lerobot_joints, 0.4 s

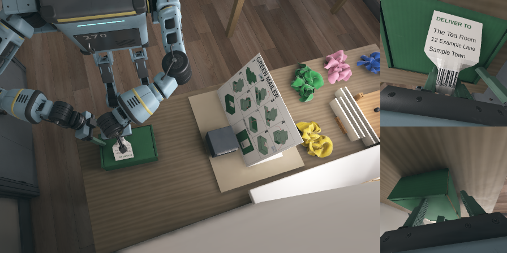R joints 93 47 -90 114 69 -49 -18, 475 -104 81, 24 49 -84, -97 10 -21, 75. L joints 112 3 -103 71 102 -81 -114, 500 -23 106, -15 0 -99, 1 -100 0, 25. Torso joints 435. Base. Camera 875 134 1095, -34 14 -93, 21 98 7
{"right_j1.pos": 93.5, "right_j2.pos": 47.5, "right_j3.pos": -90.0, "right_j4.pos": 114.2, "right_j5.pos": 69.1, "right_j6.pos": -49.3, "right_j7.pos": -18.5, "right_grip.pos": 68, "left_j1.pos": 112.3, "left_j2.pos": 3.3, "left_j3.pos": -102.8, "left_j4.pos": 70.6, "left_j5.pos": 101.6, "left_j6.pos": -81.0, "left_j7.pos": -114.0, "left_grip.pos": 23, "t1.pos": 435.2, "forward.pos": 0.0, "left.pos": 0.0, "turn_left.pos": 0.0}

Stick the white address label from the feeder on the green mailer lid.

{"right_j1.pos": 93.5, "right_j2.pos": 46.7, "right_j3.pos": -90.3, "right_j4.pos": 112.8, "right_j5.pos": 71.3, "right_j6.pos": -50.1, "right_j7.pos": -19.5, "right_grip.pos": 68, "left_j1.pos": 110.6, "left_j2.pos": 3.8, "left_j3.pos": -103.3, "left_j4.pos": 71.6, "left_j5.pos": 100.2, "left_j6.pos": -79.4, "left_j7.pos": -113.5, "left_grip.pos": 40, "t1.pos": 434.7, "forward.pos": 0.0, "left.pos": -0.2, "turn_left.pos": 0.0}
